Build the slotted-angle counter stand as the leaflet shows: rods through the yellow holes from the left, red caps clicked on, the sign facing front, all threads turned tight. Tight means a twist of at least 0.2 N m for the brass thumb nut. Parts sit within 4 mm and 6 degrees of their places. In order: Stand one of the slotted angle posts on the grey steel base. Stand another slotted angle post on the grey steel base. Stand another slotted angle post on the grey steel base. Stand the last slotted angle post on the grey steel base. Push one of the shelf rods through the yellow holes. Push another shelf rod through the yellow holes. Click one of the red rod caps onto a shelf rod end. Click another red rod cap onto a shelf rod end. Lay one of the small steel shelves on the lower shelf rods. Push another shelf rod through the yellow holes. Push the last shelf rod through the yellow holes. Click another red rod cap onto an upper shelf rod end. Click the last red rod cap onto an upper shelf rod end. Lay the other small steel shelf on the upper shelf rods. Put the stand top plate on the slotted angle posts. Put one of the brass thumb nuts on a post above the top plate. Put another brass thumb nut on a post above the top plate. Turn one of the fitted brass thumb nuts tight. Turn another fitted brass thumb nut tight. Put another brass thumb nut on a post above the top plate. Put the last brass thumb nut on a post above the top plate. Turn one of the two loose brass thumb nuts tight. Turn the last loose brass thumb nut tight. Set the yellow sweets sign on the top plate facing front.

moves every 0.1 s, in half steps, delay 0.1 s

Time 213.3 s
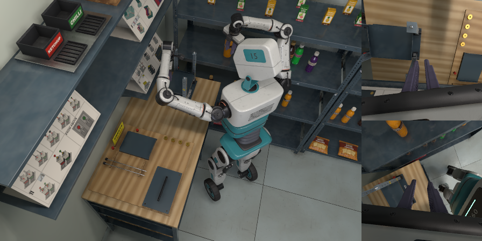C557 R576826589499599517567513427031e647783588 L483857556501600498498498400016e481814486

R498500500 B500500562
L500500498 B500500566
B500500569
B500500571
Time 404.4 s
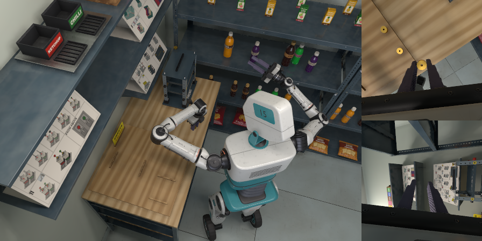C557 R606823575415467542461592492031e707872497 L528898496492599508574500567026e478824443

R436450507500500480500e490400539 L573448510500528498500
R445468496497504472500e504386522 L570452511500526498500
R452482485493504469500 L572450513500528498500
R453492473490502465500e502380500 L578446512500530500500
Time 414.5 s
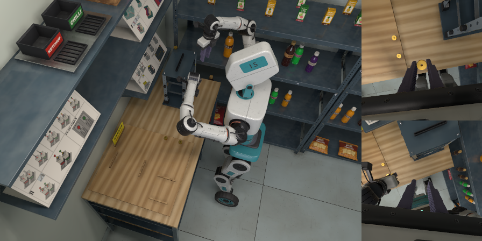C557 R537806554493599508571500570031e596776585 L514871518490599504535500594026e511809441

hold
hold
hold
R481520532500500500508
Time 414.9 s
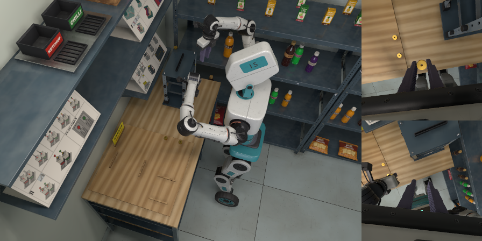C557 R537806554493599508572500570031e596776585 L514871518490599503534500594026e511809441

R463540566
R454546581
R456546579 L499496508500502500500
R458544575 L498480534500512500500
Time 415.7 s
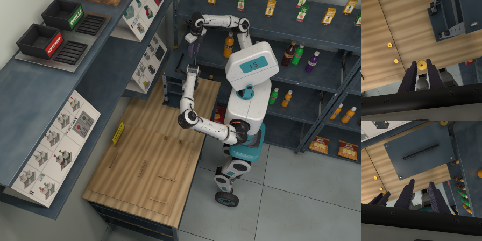C557 R519824585494600507572500569039e589787602 L513863533491600504550500587026e513807458

R458542575 L497454583502528502500
R456544575 L495456585502528500500
R456546575 L492456581502526500500
R456546577 L495466563502520502500
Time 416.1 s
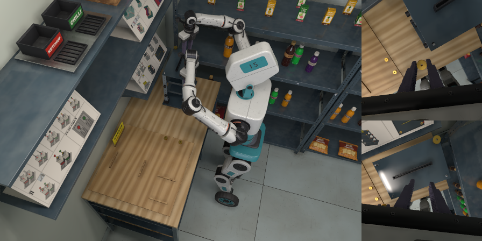C557 R509834602493600507572500569039e583793607 L512853552493600506567500574026e520806477

R458544577 L496476543502512502500
R455544573 L496488521502506502500
R457542571502502500500 L499496506
R466534556
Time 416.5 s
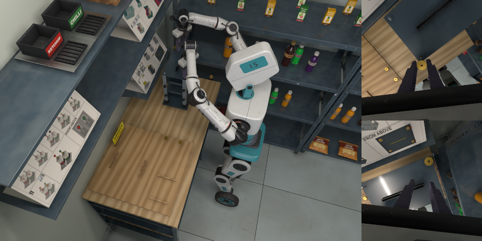C557 R500844619493600507573500569039e574801608 L511849560493599508573500568026e524806484

R478522537
R490508519
hold
hold
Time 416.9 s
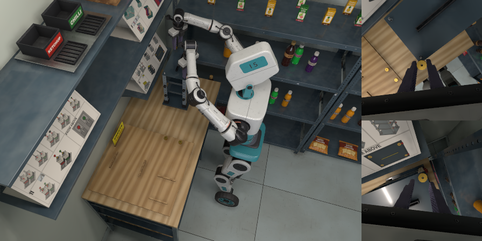C557 R496849626494600507573499568039e571804607 L511848560493599508573500568026e524806484

hold
R494504505 L494504505
R489510511 L489508509
R487512513 L487510511
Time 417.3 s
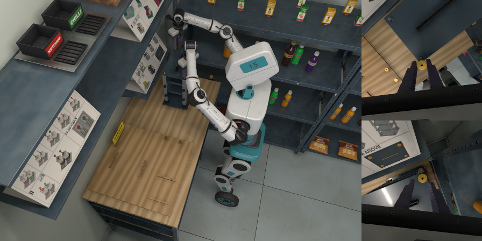C557 R495849627493599508573499568039e569805607 L511849560493599508573500568026e524806485

R489512511 L489508511
R492518505 L495508507
R498524502500500500460 L498512502
R500516502 L498514500
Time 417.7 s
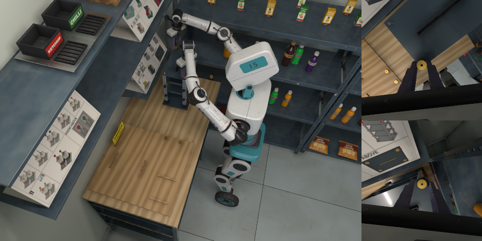C557 R493853629494599508573499568039e568807607 L509851562493599508573500568026e524808486

R500506500 L500512500
hold
hold
R500500500
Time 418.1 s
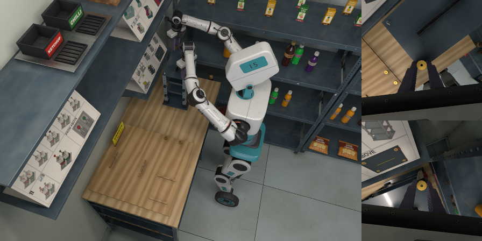C557 R493854629494599508573499568026e568807608 L509853562493599508573500568026e523808486

hold
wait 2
L500506500
R500500500500504502500 L500512500498508500500
R500500500498526502500 L498510500496544502500
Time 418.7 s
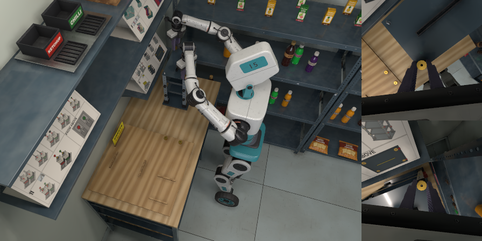C557 R493854629493599508574499567026e569807608 L509854562493599507575500567026e523809486

R500500500494552505500 L500504500495580507500
R498500498495562507500 L498504498493598509500
R498500500495562507500 L498504498491602509500
R498500500495564507500 L498502500491602509500
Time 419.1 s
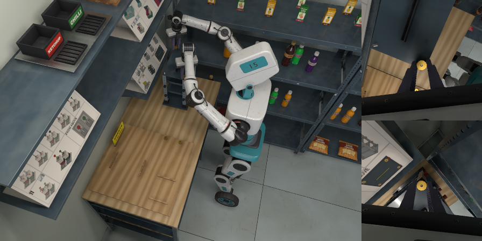C557 R494854629494599508595504530026e568807607 L509855562494599508600506504026e522811486

R498500500495564507500 L498502500493602511500
R498500500495562507500 L498502500493602511500
R498500500497562506500 L498502500493600509500
R498500502497564506500 L498502500493600509500
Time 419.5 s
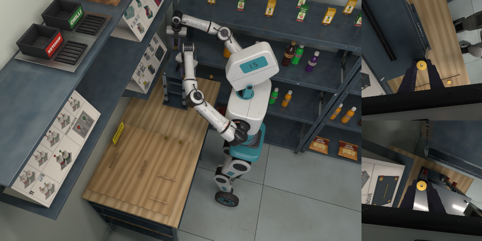C557 R494854629494600508598507481026e568807607 L509855562494600507573510432026e521813487

R498500500497564506500 L498502500495602509500
R498500502497564506500e503504508 L498502500495602509500
R496498502497562508500 L500502500493600509500
R496500502497562508500 L500502500491600509500e506490499
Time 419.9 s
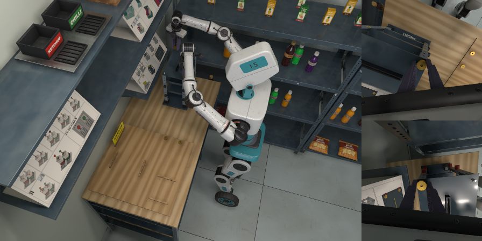C557 R494854629494600507577509437026e568807607 L509855562493599508503508400026e520814486

R498500502497564506500 L500502500493602507500
R498500502497564506500 L498502500493602507500
R498500502497564506500 L498502500493600509500
R500500502496564504500 L500500500493600509500
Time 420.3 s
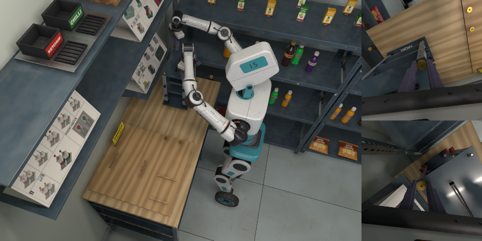C557 R493854629493600507537509408026e569807607 L509855562494599508432502427026e520814486

R500500500498552504510 L500500498493586509510
R498500500502490500508 L500500498496512502508
R498500500506426495500 L500500500504434496500
R500500502507398493500 L500500502507400493500
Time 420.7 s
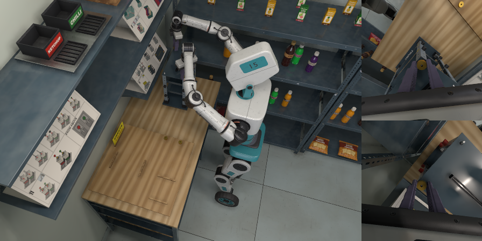C557 R493854629493599507543510410031e569807608 L509855562493599508424500435027e520814487

R500500500507394491500 L500500500507394493500
R500500500509394491500 L500500500507394491500
R500500498509394493500 L500500500507394491500e506486497
R500500498507394493500 L500500500507394491500
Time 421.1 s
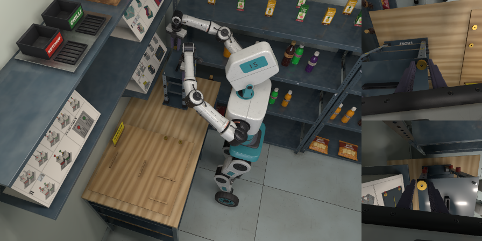C557 R493854629493599508595509471034e569808609 L509855562493599507496507400034e521812486

R500500500507394491500 L502500500507394491500
R498502500507394491500 L500500500507394491500
R498502498507394491500 L498500500509394493500
R502500500507394493500 L500500500509394493500
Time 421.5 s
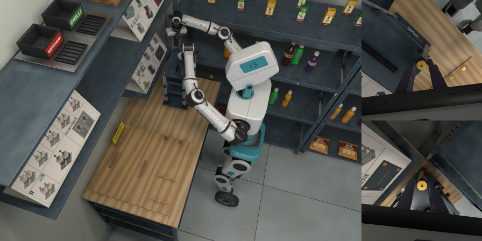C557 R493855629494600507587502550034e568809609 L509855562493599508571510430034e522810486

R502500500507394493500 L502498500507396491500
R500500500507394491500e500500496 L500500502507396491500
R500502500507394491500 L500502500507394493500
R500500498507394493500 L500500498507394493500
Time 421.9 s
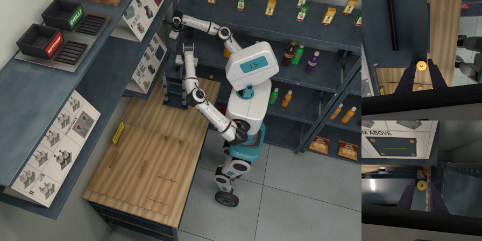C557 R493855629493599508522494597034e568810610 L509855562493599507600507504034e523808485

R500500500507394493500 L502498500507394491500
R500500502507394491500 L500498502509394491500
R500500500507394491500 L498500500507394493500e510484495
R500500498507396491500 L498500498507394493500
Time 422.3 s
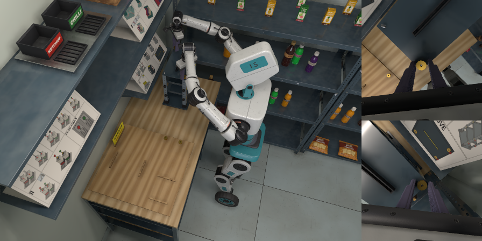C557 R493855629493599508444490582034e568811611 L509855562493599507565499576034e524805485

R500500500507396491500 L502500500507394491500
R500502500507394493500 L502500502507394491500
R500502500507394493500 L500500500507394493500
R500500500507394491500 L500498500507394493500
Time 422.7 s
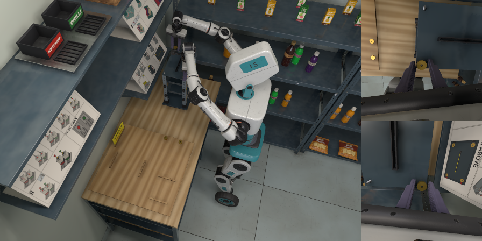C557 R493855629493599508401492515034e569812612 L509855562493599507489492599034e526803485

R500500500507394491500 L500498500509394491500
R500500500507394491500 L500502500507394491500
R500500500507394491500e500500496 L500500500507396491500
R500500500507394491500 L500500502507396493500e518482500
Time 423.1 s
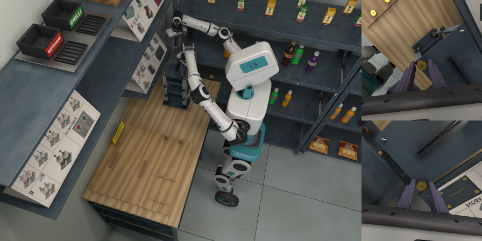C557 R493855629493600507422499438034e568813611 L509855562493599508420490559034e529800484

R500500500507402493466 L500500498507402493466
R500500498506440495500 L502500500504440496500
hold
R500500500500498500500
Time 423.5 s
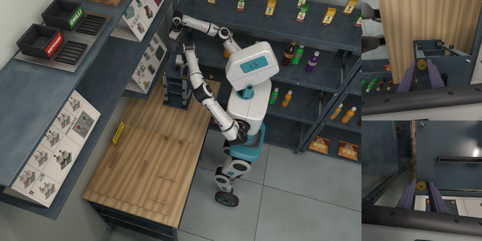C557 R493855628493599508459504409026e568813611 L509855562493599507402491516027e531798485

hold
hold
hold
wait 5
R498500500496546504500 L500502500498544502500
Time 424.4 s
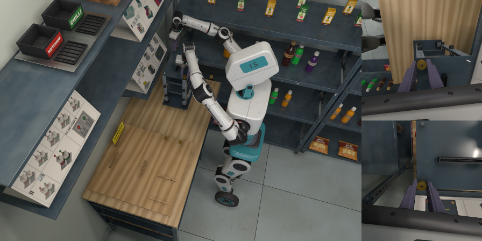C557 R494855628493599508459504409026e568813612 L509855562493599507402492516026e531798485

R498500500493592507500 L500502500495590507500
R500500500493604509500 L498502500493604509500
R500502500493604509500 L498502500493606511500
R500500500491606509500 L498502500493608511500
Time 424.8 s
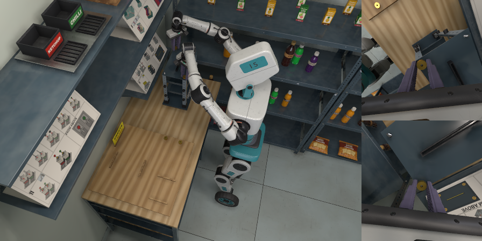C557 R494855629494599508408497462026e568812611 L509855562494600507439490579026e528801484

R498500500491606509500e504494496 L498502500493606509500
R498500500493606511500 L498502500493606509500
R498500500493606511500 L498502502493606509500
R498500500493606511500 L500502502493606509500
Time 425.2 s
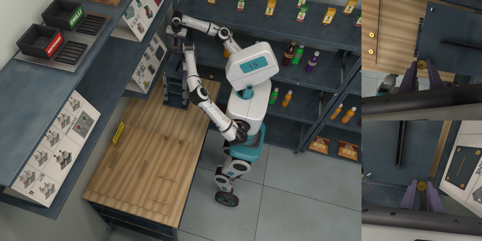C557 R494855628494600508409492542026e568811610 L509855562493599507517494598026e526804485

R498500500493606511500 L500500500493606509500
R498500500493606511500 L498500500493606507500
R498500502495606511500 L498500500493606507500
R500500502495606509500 L500502500493606509500
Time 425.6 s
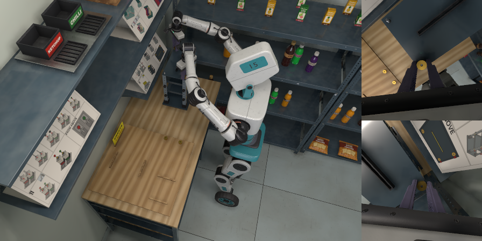C557 R494855628493600507469491595026e568811611 L509855562494599508584501554026e523807485

R500500502495606509500e506490497 L500502500493606511500
R500500500493606509500 L500500500491606511500
R500500500493606509500 L500500500491606511500
R500500500493606509500 L498500500493606511500
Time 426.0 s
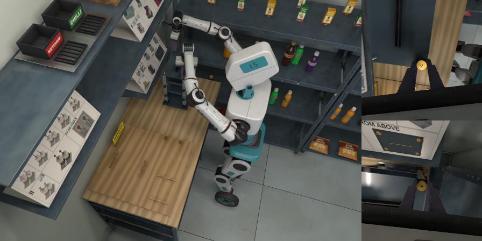C557 R494855629493599508549497587026e569810610 L509855562494600508597508476026e522810485

R500500498493606509500 L498500500493606509500
R500500498493606507500 L498500500493604511500
R498500500491606509500 L500500502493606511500
R498500498491606509500 L500500502493606509500
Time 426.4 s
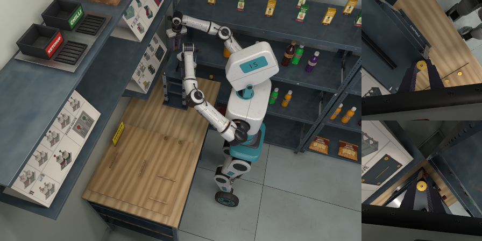C557 R494855628494599508597504524025e569809609 L509855562493599507548510413026e521812486

R500500500493606509500e504490496 L500500502493606509500e498502498
R498500500493606509500 L500500500493606507500
R498498500493606511500 L500500498493606507500
R498498500493606511500 L500500500493606509500
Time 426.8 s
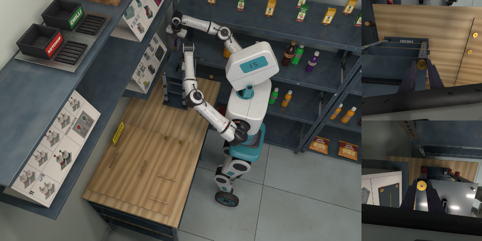C557 R494855628494600507583509445024e568808608 L509855562493599508468505405026e521813486

R498498500493606511500 L500500500493606509500
R498498500495606511500 L502502500491606509500
R498498502495590509510 L500502500493590509510
R500498502500514502500 L500500500498514502508
